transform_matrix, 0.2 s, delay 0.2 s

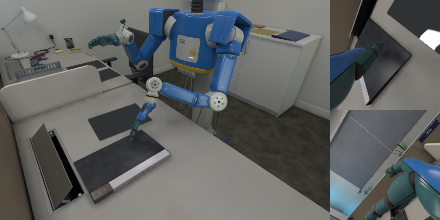R 530 -195 408, 61 79 7, 80 -60 -6, 96, tips 15 -12 123, 21 106 124, 4 106 125. L 539 98 41, -10 33 -94, -98 13 15, 29, tips 55 -104 75, 26 -143 97, 4 -153 102. Camera 1031 666 669, -60 -57 -57, -67 74 -2
right matrix: 0.001 0.796 0.606 0.530 -0.089 -0.603 0.792 -0.195 0.996 -0.055 0.070 0.408; gripper: 0.096; thumb: 0.015 -0.012 0.123; index: 0.021 0.106 0.124; middle: 0.004 0.106 0.125
left matrix: -0.168 -0.980 -0.104 0.539 -0.935 0.125 0.333 0.098 -0.313 0.153 -0.937 0.041; gripper: 0.029; thumb: 0.055 -0.104 0.075; index: 0.026 -0.143 0.097; middle: 0.004 -0.153 0.102

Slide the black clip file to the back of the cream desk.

right matrix: 0.000 0.796 0.606 0.530 -0.088 -0.603 0.792 -0.195 0.996 -0.054 0.070 0.408
left matrix: -0.173 -0.979 -0.103 0.539 -0.934 0.130 0.334 0.099 -0.314 0.154 -0.937 0.007
